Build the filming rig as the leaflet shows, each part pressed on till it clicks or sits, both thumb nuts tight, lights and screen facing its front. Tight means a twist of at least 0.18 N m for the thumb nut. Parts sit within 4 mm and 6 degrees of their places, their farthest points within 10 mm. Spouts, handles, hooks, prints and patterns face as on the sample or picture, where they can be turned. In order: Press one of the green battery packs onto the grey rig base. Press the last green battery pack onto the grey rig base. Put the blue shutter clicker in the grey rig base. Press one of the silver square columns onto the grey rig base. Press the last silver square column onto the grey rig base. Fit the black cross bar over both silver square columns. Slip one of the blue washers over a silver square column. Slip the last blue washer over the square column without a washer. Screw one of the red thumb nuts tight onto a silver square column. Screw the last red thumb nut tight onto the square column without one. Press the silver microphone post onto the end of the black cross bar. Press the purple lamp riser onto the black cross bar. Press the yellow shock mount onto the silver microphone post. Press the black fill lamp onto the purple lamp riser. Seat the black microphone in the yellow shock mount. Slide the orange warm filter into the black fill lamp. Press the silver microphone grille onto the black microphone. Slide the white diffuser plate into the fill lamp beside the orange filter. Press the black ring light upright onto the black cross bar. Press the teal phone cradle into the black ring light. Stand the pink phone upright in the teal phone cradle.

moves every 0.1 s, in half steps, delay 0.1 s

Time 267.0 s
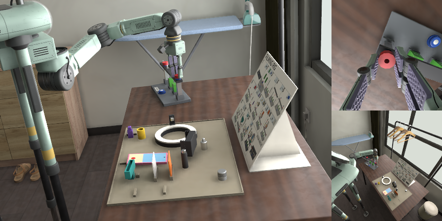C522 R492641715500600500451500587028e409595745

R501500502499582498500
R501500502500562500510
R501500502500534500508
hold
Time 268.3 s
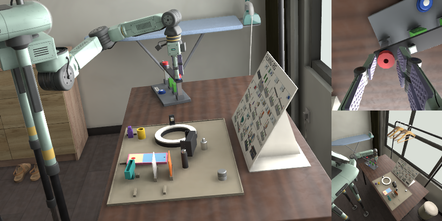C522 R492641715500600500516500599036e409598746

R500500500500396500500
R500500500500394500500
R500500500500394500500
R500500500500392500500
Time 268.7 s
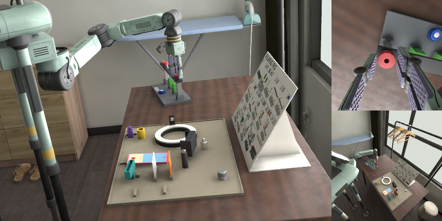C522 R492641715500600500446500584036e409595745

R500500500499396498500
R500500500500396500500
R500500500500396500500
R500500500499394498500
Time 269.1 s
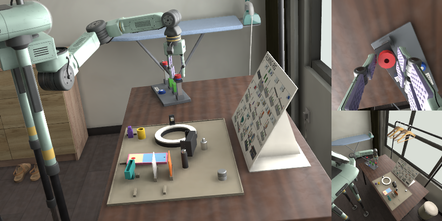C522 R492641715500600500402500519036e408591745

R499498503500394500500
R500498500498394501500
R501500497500394500500
R500502500500396500500
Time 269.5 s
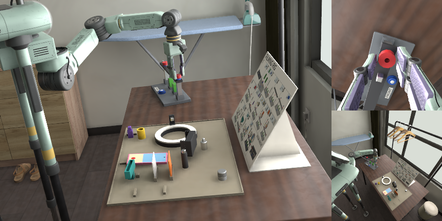C522 R492641715500600500419500441036e407586743

R500500500500396500500e498498501
R500498500499396498500
R500500500500394500500e499504503
R500500500500394500500e501512504
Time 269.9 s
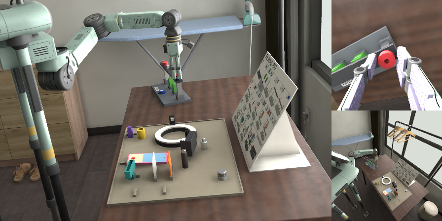C522 R492641715500600500486500401036e406583743

R502500499500394500500
R500500500500394500500e499496498
R500500500500394500500e501504502
R500500500500392500500
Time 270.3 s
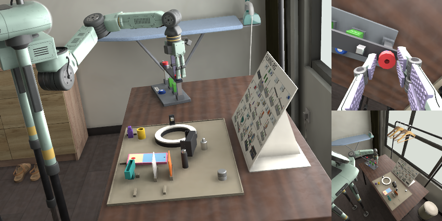C522 R492641715500600500561500421036e406584743

R500500500500392500500e501506502
R500500500500394500500
R500502500500392500500e497492497
R500500500500398500500e499504503
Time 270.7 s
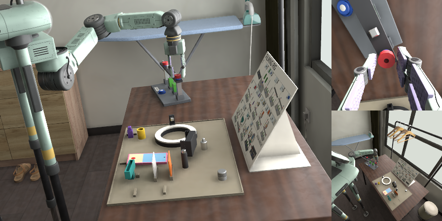C522 R492641715500600500600500490036e406584743

R500498500499418498500e500510504
R501500502500440500483
R500502500500468500500
hold
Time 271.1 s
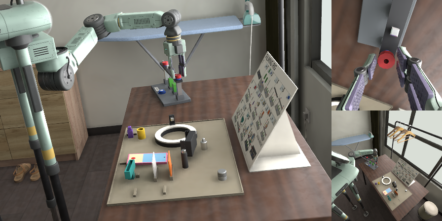C522 R492641715500600500586500551035e406584743

hold
hold
R501502502500546500500
R501502502500590500500
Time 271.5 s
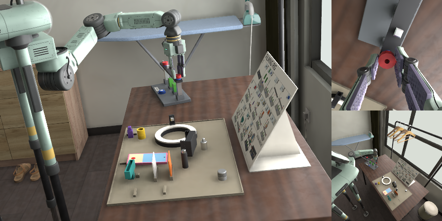C522 R492641715500600500583500555028e406583743

R503502501500606500500
R502502499500608500500
R502502499500608500500
R500500500500608500500
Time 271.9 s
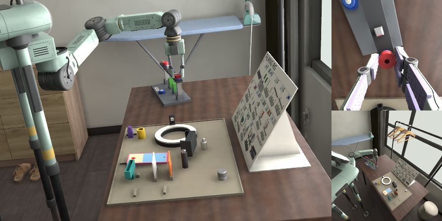C522 R492641715500600500599500485027e407588744

R500500500500606500500e505528507
R500500500500608500500
R500500500500608500500
R500500500500608500500
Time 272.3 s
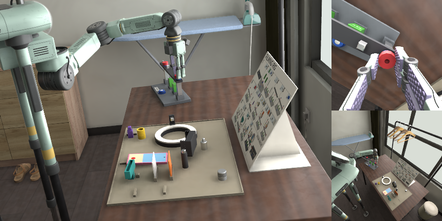C522 R492641715500600500557500418027e408593745

R500500500500606500500
R500500500502606499500e500500500
R500500500502604499500e497490499
R500500500500604500500
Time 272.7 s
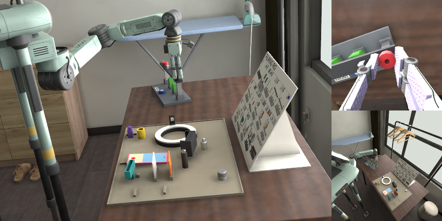C522 R492641715500600500479500402027e409596745

R500500500500606500500
R500500500502608499500e500504500
R500500500502606499500e495484498
R500500500500606500500
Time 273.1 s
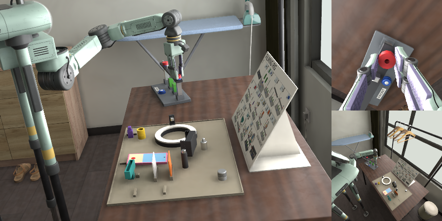C522 R492641715500600500416500447027e409596745

R499500503500606500500
R501500502500608500500
R500500500502608499500e496488500
R501500502499608498500
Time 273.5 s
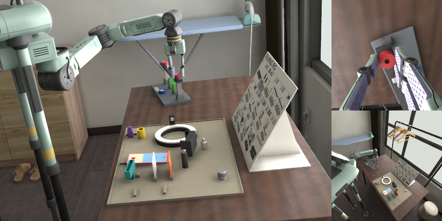C522 R492641715499600500403499524027e409597745

R501500502500608500500
R501500502502604499500
R501500502499606498500
R501500502500602500500
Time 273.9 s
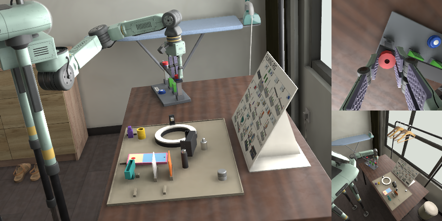C522 R492641715500600500451500587027e409597746

R501500502500584500500
R501500502499558498510
R501500502499532498508
R501500502500510500500
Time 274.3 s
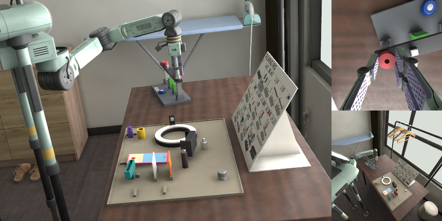C522 R492641715500600500511500599029e410600746

hold
hold
R499500498500500500500
hold
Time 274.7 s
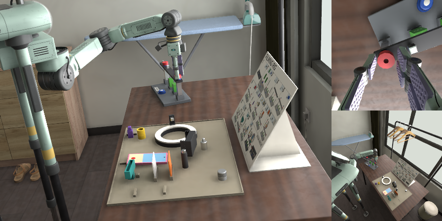C522 R492641715500600500516500599036e410600746

R500498500
hold
hold
hold
R500500500500456500500
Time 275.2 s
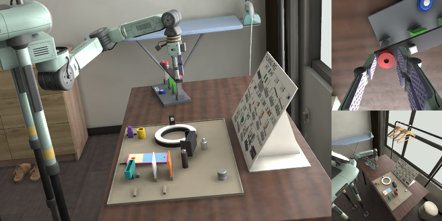C522 R492641715500600500516500599036e410600746

R500500500500410500500
R500500500500396500500
R500502500500394500500
R500500500500394500500
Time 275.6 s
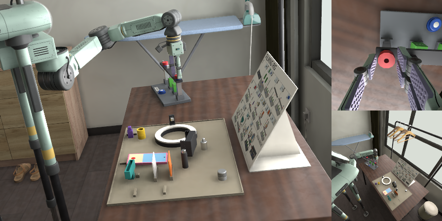C522 R492641715500600500463500593036e409598746

R500500500499394498500
R500500500499394498500
R500500500500394500500
R500500500498392501500
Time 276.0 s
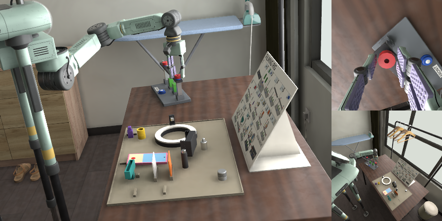C522 R492641715500600500408500539036e408594745

R500500500498394501500
R501500502500394500500
R500500500500392500500
R500500500500394500500e493470492
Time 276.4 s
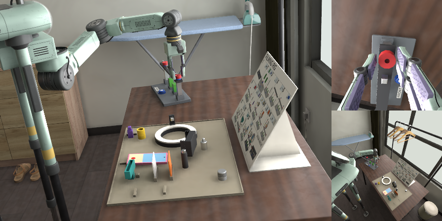C522 R492641715500600500409500459036e407590744

R500498500499396498500
R500498500500394500500
R500500500500392500500e500498500
R500500500500396500500
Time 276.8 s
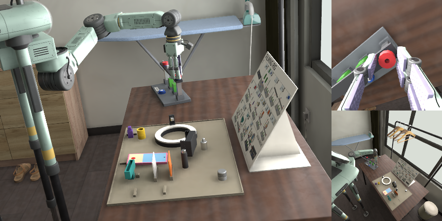C522 R492641715500600500467500406036e406583742

R500500500500396500500e498500501
R500500500500394500500e501512504
R500500500500394500500
R500502500500394500500e499490496
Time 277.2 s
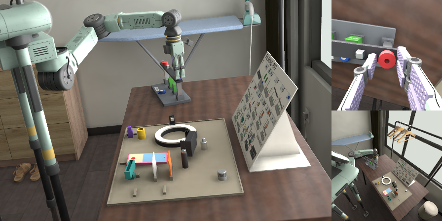C522 R492641715500600500545500411036e406585743

R500500500500396500500e501504502
R500500500500394500500
R500500500500394500500e500502500
R499498498500394500500e501508502
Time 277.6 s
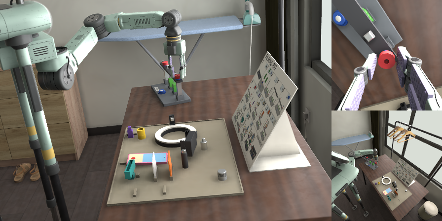C522 R492641715500600500596500471036e406583743

R500500500500396500500
R501500502500416500500
R500500500500440500483
R500500500500468500500
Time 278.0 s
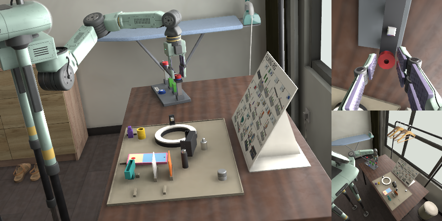C522 R492641715500600500591500542036e406582742

R500502500
hold
hold
hold
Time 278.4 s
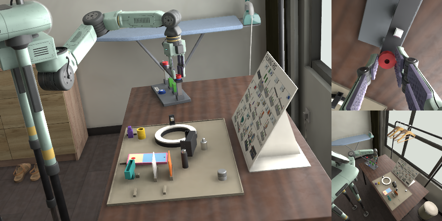C522 R492641715500600500584500555028e406581742

hold
R502502499499544498500
R502502499500590500500e504530511
R502502499500606500500
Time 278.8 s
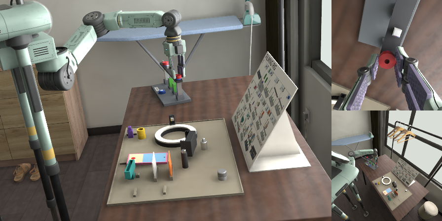C522 R492641715500600500590500543028e406582742

R502502499499606498500
R502502499500610500500
R502502499500610500500
R500502500500606500500
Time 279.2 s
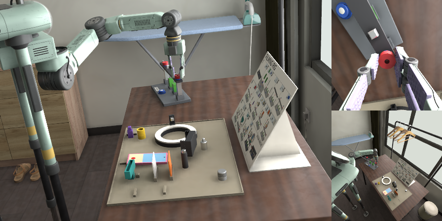C522 R492641715500600500594500465028e407588744

R500502500500606500500
R500502500500608500500
R500502500500608500500
R500502500500606500500
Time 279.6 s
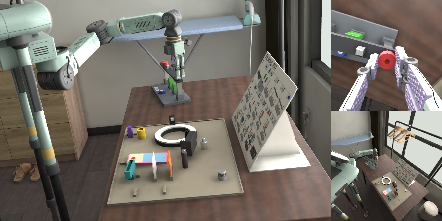C522 R492641715500600500539500408028e408592745

R500502500500606500500
R500502500500608500500
R500500500500606500500e500502500
R498500501500606500500e497492499
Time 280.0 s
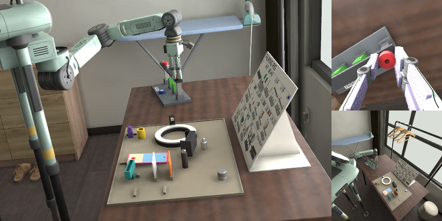C522 R492641715500600500461500408028e409596746

R498500501500606500500
R498500501502604499500
R498500501502606499500e500500500
R501500502500606500500e497488499
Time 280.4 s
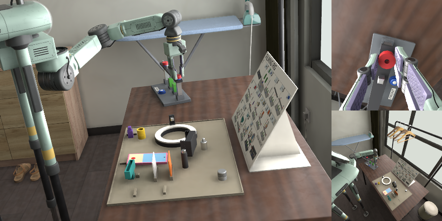C522 R492641715500600500406500465028e409597746

R501500502500608500500
R499500503502606499500
R501500502502606499500
R501500502500606500500e497492499
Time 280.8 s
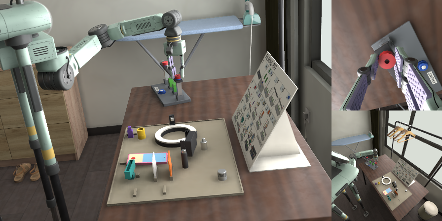C522 R492641714500600500410500544028e409597746

R501500502500608500500e495484498
R501500502502606499500
R501500502502602499500
R501500502500582500500
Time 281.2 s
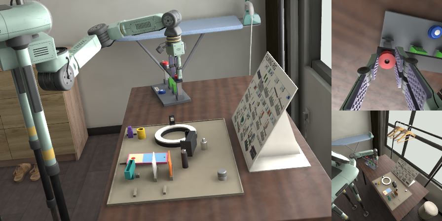C522 R492641715500600500469500595028e409596745

R501500502500558500510
R501500502500532500508
R501500502500512500500
hold
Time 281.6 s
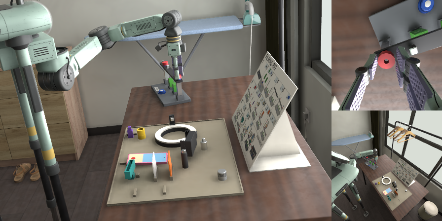C522 R492641715500600500515500599036e409598746

hold
hold
hold
hold
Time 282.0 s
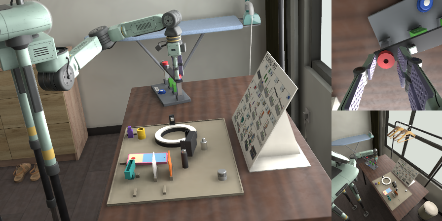C522 R492641715500600500516500599036e409598746

hold
R500500500500456500500
R500500500500410500500
R500500500500396500500
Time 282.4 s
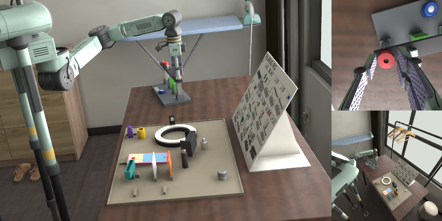C522 R492641715500600500493500600036e409598746

R499500498499394498500
R500500500500394500500
R500498500500394500500
R502500499500396500500
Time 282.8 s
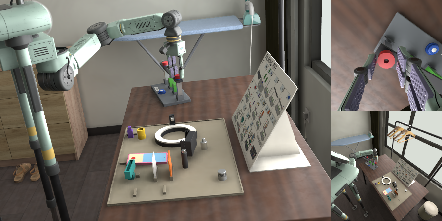C522 R492641715500600500423500564036e408594745

R500500500500392500500
R500500500500394500500
R498500501500394500500
R500500500499394498500
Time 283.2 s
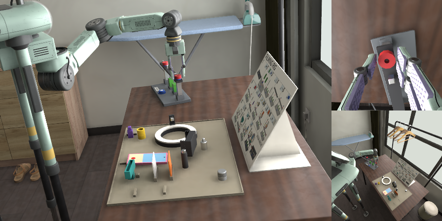C522 R492641715500600500401500488036e407589744

R500500500499396498500
R500500500500392500500
R500498500500396500500e501492497
R500500500500392500500e501502502
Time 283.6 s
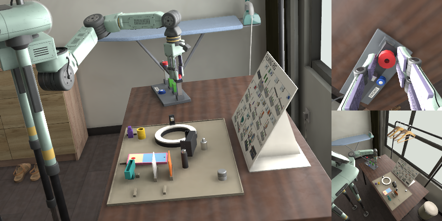C522 R492641715500600500440500420036e406584743

R500502500500394500500
R500500500500394500500e501506502
R502498499499396498500
R500500500499394498500
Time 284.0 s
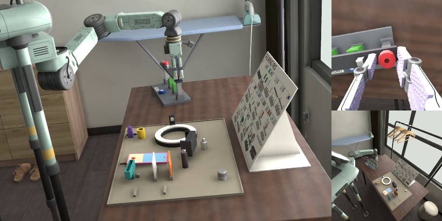C522 R492641715500600500516500401036e406584743

R500500500500394500500e500502500
R500500500500394500500e503512503
R500502500498394501500
R500500500500396500500e500500500
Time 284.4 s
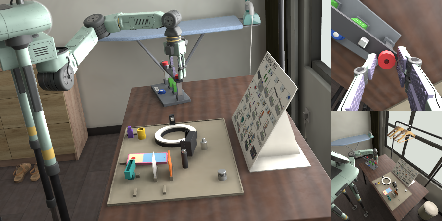C522 R492641715500600500583500444036e406584743

R500498500500396500500e501506502
R500500500500396500500e500500500
R500500500500398500500e501506502
R500500500500416500500
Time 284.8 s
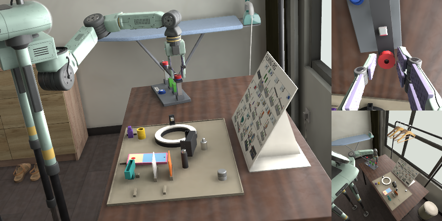C522 R492641715500600500598500519036e406584743

R500500500500438500483
R500500500500468500500
R500502500500490500500
hold
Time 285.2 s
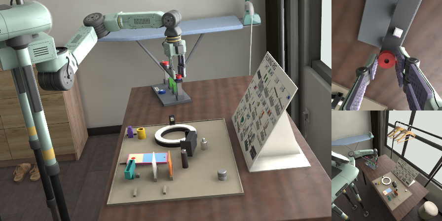C522 R492641715500600500584500555029e406583742

hold
hold
hold
R501502502500544500500
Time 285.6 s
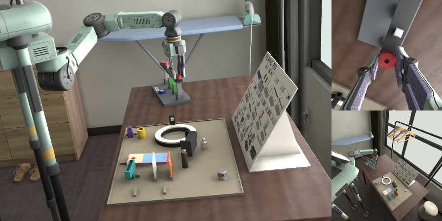C522 R492641715500600500583500555028e406583742

R501502502500586500500
R501502502500602500500e504530509
R500502500500604500500
R500502500500604500500
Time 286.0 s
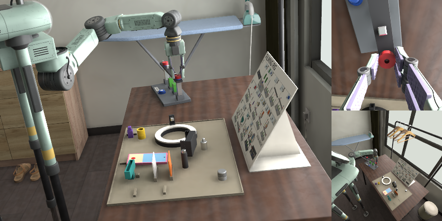C522 R492641715500600500600500497028e407587744

R500502500500602500500
R500502500500604500500
R500502500500600500500
R500502500500602500500
